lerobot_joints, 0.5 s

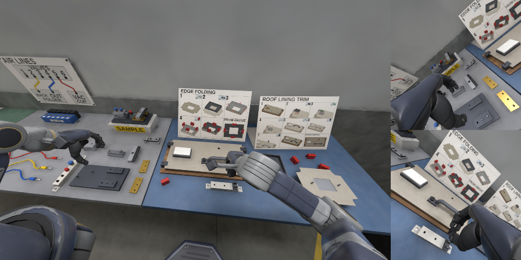R joints 35 51 -76 129 25 -110 61, 396 -94 120, 0 0 -100, 100 2 0, 9, tips 15 33 124, 24 57 125, 6 58 125, -9 40 59, -21 39 53. L joints 103 70 -61 114 79 -87 3, 362 429 200, 0 0 -100, -100 0 0, 61, tips 15 -9 124, 24 -84 125, 7 -84 125, -10 -41 66, -21 -39 59. Torso joints 592. Base. Head 7 43. Camera 114 11 597, 72 9 -68, 12 -99 0
{"right_j1.pos": 35.4, "right_j2.pos": 50.9, "right_j3.pos": -75.7, "right_j4.pos": 128.6, "right_j5.pos": 24.7, "right_j6.pos": -109.6, "right_j7.pos": 61.0, "right_grip.pos": 10, "right_thumb_x.pos": 15.2, "right_thumb_y.pos": 33.1, "right_thumb_z.pos": 123.7, "right_index_x.pos": 24.3, "right_index_y.pos": 57.5, "right_index_z.pos": 125.2, "right_middle_x.pos": 5.8, "right_middle_y.pos": 57.6, "right_middle_z.pos": 124.8, "right_ring_x.pos": -9.5, "right_ring_y.pos": 40.0, "right_ring_z.pos": 59.3, "right_little_x.pos": -21.0, "right_little_y.pos": 39.4, "right_little_z.pos": 53.5, "left_j1.pos": 102.7, "left_j2.pos": 69.6, "left_j3.pos": -60.8, "left_j4.pos": 114.5, "left_j5.pos": 78.6, "left_j6.pos": -87.1, "left_j7.pos": 2.9, "left_grip.pos": 63, "left_thumb_x.pos": 14.6, "left_thumb_y.pos": -8.6, "left_thumb_z.pos": 124.0, "left_index_x.pos": 23.8, "left_index_y.pos": -84.4, "left_index_z.pos": 125.3, "left_middle_x.pos": 6.6, "left_middle_y.pos": -83.9, "left_middle_z.pos": 124.9, "left_ring_x.pos": -9.8, "left_ring_y.pos": -40.7, "left_ring_z.pos": 65.8, "left_little_x.pos": -21.2, "left_little_y.pos": -38.8, "left_little_z.pos": 59.4, "t1.pos": 592.0, "forward.pos": 0.0, "left.pos": 0.0, "turn_left.pos": 0.0, "pan.pos": 6.9, "tilt.pos": 43.1}

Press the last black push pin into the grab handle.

{"right_j1.pos": 41.2, "right_j2.pos": 54.5, "right_j3.pos": -69.2, "right_j4.pos": 114.5, "right_j5.pos": 30.7, "right_j6.pos": -97.4, "right_j7.pos": 47.5, "right_grip.pos": 0, "right_thumb_x.pos": 16.4, "right_thumb_y.pos": 47.0, "right_thumb_z.pos": 119.8, "right_index_x.pos": 22.5, "right_index_y.pos": 50.2, "right_index_z.pos": 122.5, "right_middle_x.pos": 5.7, "right_middle_y.pos": 52.2, "right_middle_z.pos": 122.1, "right_ring_x.pos": -10.0, "right_ring_y.pos": 40.5, "right_ring_z.pos": 57.3, "right_little_x.pos": -21.3, "right_little_y.pos": 41.3, "right_little_z.pos": 51.2, "left_j1.pos": 102.8, "left_j2.pos": 69.5, "left_j3.pos": -60.8, "left_j4.pos": 114.5, "left_j5.pos": 78.7, "left_j6.pos": -87.1, "left_j7.pos": 2.9, "left_grip.pos": 63, "left_thumb_x.pos": 14.6, "left_thumb_y.pos": -8.9, "left_thumb_z.pos": 123.7, "left_index_x.pos": 23.8, "left_index_y.pos": -84.4, "left_index_z.pos": 125.3, "left_middle_x.pos": 6.6, "left_middle_y.pos": -83.8, "left_middle_z.pos": 125.0, "left_ring_x.pos": -9.9, "left_ring_y.pos": -40.4, "left_ring_z.pos": 65.0, "left_little_x.pos": -20.6, "left_little_y.pos": -39.0, "left_little_z.pos": 58.7, "t1.pos": 592.2, "forward.pos": 0.1, "left.pos": -0.1, "turn_left.pos": 0.0, "pan.pos": 6.8, "tilt.pos": 43.1}
